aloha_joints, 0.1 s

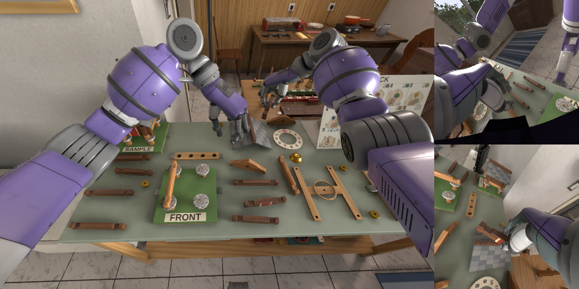R joints 90 19 -22 43 61 -89 -59, 656 -194 211, 0 0 -100, 44 90 0, 11, tips 15 35 124, 24 60 125, 6 61 125, -11 43 56. L joints 85 15 -46 87 91 -100 -50, 450 -26 256, -1 -1 -100, 43 90 -2, 25, tips 15 -27 125, 24 -67 126, 6 -66 125, -10 -40 66. Torso joints 466. Base. Head 0 48. Camera 149 -1 552, 67 0 -74, 0 -100 0
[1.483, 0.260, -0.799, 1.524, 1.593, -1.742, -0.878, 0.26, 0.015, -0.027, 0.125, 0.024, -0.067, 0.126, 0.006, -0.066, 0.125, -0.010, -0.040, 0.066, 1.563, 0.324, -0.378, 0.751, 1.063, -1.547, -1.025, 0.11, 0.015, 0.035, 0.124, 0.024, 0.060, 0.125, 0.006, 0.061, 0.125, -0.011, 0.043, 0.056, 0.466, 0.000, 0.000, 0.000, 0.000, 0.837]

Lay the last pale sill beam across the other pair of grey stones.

[1.482, 0.262, -0.798, 1.530, 1.593, -1.741, -0.876, 0.26, 0.015, -0.026, 0.124, 0.024, -0.067, 0.126, 0.006, -0.066, 0.125, -0.010, -0.040, 0.066, 1.562, 0.324, -0.379, 0.756, 1.063, -1.549, -1.022, 0.00, 0.017, 0.055, 0.116, 0.022, 0.049, 0.122, 0.006, 0.052, 0.121, -0.010, 0.042, 0.056, 0.466, -0.016, -0.013, -0.121, -0.001, 0.837]
